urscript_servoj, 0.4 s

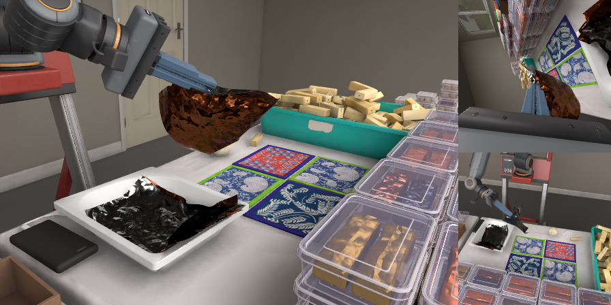R joints 22 29 114 77 71 -29, 638 41 246, 35 85 -39, -49 -18 -85, 2. Torso joints 591. Camera 1018 -476 352, -50 79 -34, 84 55 4
servoj([0.3760, 0.5146, 1.9954, 1.3399, 1.2464, -0.4987])
rq_move(252)
set_torso([0.591])

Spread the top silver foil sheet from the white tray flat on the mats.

servoj([0.2034, 0.6531, 1.7708, 1.2743, 1.3298, -0.4386])
rq_move(246)
